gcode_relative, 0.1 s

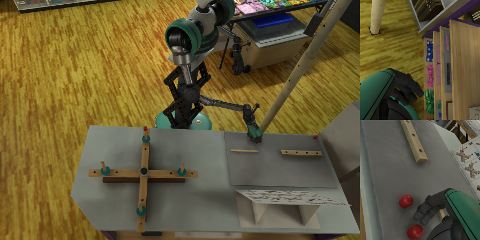R 576 -182 869, 0 0 -100, 99 -17 0, 36, tips 15 21 124, 23 72 125, 7 72 125, -10 40 66, -22 39 59. L 238 217 946, 12 -90 -41, -59 -40 70, 52, tips 15 -13 124, 21 -80 125, 4 -81 125, -12 -80 121, -27 -83 110. Base. Camera 561 -1131 2077, -28 52 -80, 82 56 8

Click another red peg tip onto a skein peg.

T1 G91 G1 X0.3 Y0.0 Z0.0 A0.0 B0.0 C0.0 S34.5
T1 M100 (thumb) -0.1 2.6 0.0
T1 M100 (index) 0.0 -2.5 0.0
T1 M100 (middle) 0.0 -2.0 0.0
